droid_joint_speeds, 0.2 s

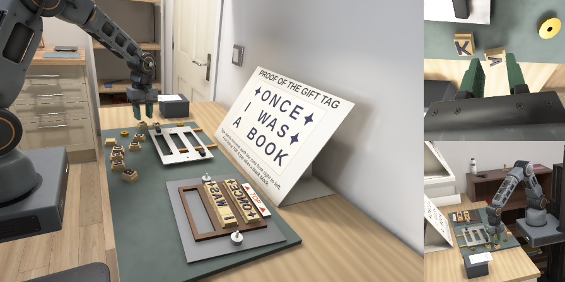R joints -32 24 104 0 53 108, 438 240 69, -1 0 -100, -97 -25 1, 34. Torso joints 458. Base. Camera 303 -653 421, 38 81 -45, 92 -39 8

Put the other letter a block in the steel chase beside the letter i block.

[0.00, 0.02, 0.03, 0.00, -0.07, -0.02, 0.64, 0.000, 0.000, 0.000, 0.00]
